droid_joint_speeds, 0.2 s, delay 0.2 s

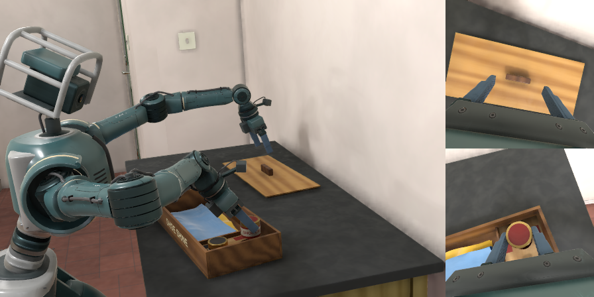R joints 113 62 -110 128 -116 67 -112, 474 -220 86, 60 6 -80, 9 -100 0, 48. L joints 106 30 -111 41 103 -73 16, 686 352 116, 33 4 -94, 11 -99 -1, 97. Torso joints 251. Base. Camera 192 -1389 605, 19 95 -26, 97 -22 -8

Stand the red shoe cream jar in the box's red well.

[-0.05, 0.01, -0.02, 0.04, -0.08, -0.02, 0.05, 0.65, 0.00, 0.00, 0.00, 0.00, 0.00, 0.00, 0.00, 0.12, 0.000, 0.000, 0.000, 0.00]
